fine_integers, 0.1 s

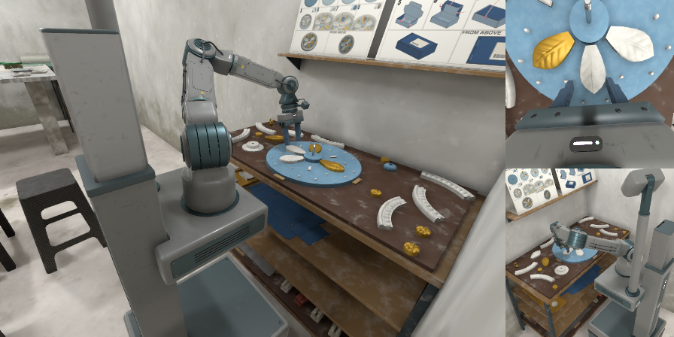R 531 124 72, 2 -25 -97, -100 -5 0, 62. Base. Camera -199 -502 458, 55 68 -49, 78 -62 2
53147,12388,7160,21368,-20400,2818,6182,0,0,0

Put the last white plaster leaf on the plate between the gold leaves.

55263,15561,8517,22357,-20703,1485,6182,-5,0,2
